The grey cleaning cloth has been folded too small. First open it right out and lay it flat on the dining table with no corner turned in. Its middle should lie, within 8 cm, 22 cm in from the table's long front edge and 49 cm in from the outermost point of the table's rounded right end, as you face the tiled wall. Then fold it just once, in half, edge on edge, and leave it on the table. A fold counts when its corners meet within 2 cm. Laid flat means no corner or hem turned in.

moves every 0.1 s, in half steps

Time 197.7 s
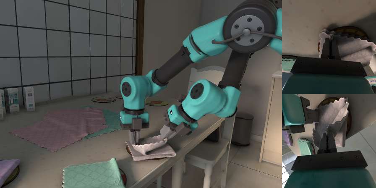C512 R520571413446577534584545532004 L495582425500600500597500524005

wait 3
R500498500 L499494498
R500494500 L498486497
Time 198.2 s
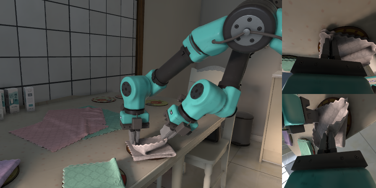C512 R520571413446577534584545532004 L495582425500600500597500524005

R503486501498500501500 L496474498500496500500
R507478503497502502500 L494460499500492500500
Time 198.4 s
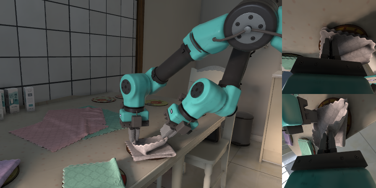C512 R520570413446577533583545532004 L494579424500600500597500525005

R512468507494504502500 L493446497500484500500
R518460509491506504500 L492438496499476498500
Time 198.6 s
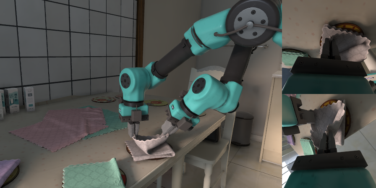C512 R521568413446577533583546530004 L494575424500600500596500528005

R522452511489508505500 L492430498498468497500
R525448515488510503500 L493430500498464494500
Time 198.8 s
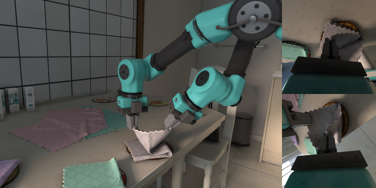C512 R524561415445578531583549525004 L493566424501600499591499542005

R526446516486510505500 L494428499498464494500
R526448516486510505500 L494428499498464497500
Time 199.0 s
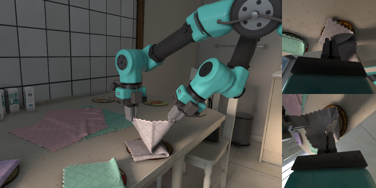C512 R527555417445578529583552519004 L492558424504600499584497554005

R529448521485510503500 L501432502498464497500
R531446525484510501500 L506436501499462496500
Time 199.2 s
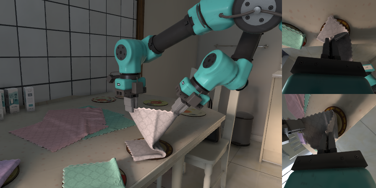C512 R529551418445579528583553515004 L492552424505600499578497562005

R534444532483510500500 L514438503499462496500
R536444536482508498500 L519442504499464496500
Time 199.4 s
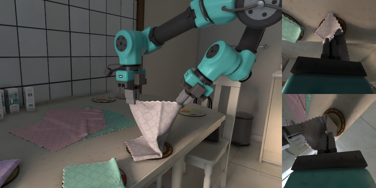C512 R534544422446581524584554507004 L493544424507600500566496575004

R540444541481510496500 L523444506499464496500
R540444541479510495500 L525444505498462494500
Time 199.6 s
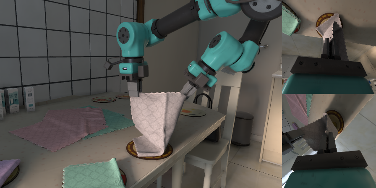C512 R538538426447583519584554500004 L496538425508600501555495584004

R540444541481510496500 L525444505497464495500
R540444541481510496500 L525444505498464497500
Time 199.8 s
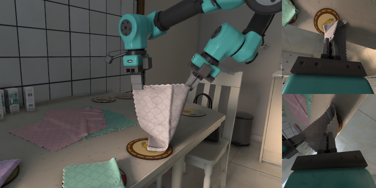C512 R542531431449585515585552493004 L499532425510599501542495590004

R540444541481510496500 L525444505499464496500
R537446540481510496500 L525446505499464496500
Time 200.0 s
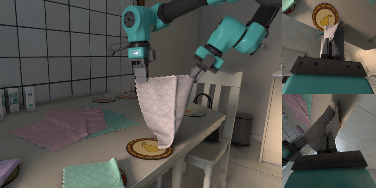C512 R547525435451586510585550486004 L502525425511599502529495595004

R538452542481510494500 L529452507499462496500
R540458545483510492500 L534460508498462497500
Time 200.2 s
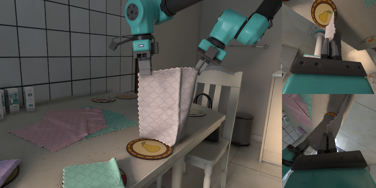C512 R551520440453588506586547480004 L505520426512599504515495599004

R542468547482510491500 L542468508498464497500
R541480549483512490500 L547478512499464498500
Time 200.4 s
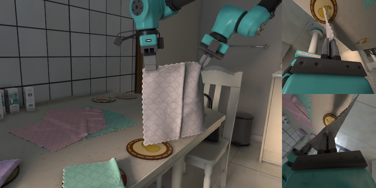C512 R555516445455589501586543473004 L509516427513599504502496600004

R541488552484512487500 L551486514499462498500
R542490554484512484500 L555488516499462498500
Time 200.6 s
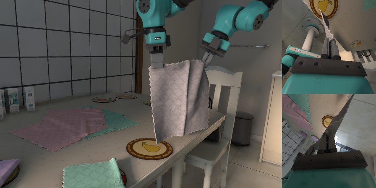C512 R560515451459591497587538467004 L515515429512599506487496599004

R542490551484512484500 L552490513499464498500
R543492553484512487500 L555490513497464499500
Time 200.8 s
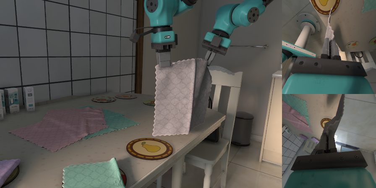C512 R565514456464593494587531461004 L521514430512599507473496596004

R541492552484512487500 L555492513497464499500
R542494551485512486500 L558494514499464498500
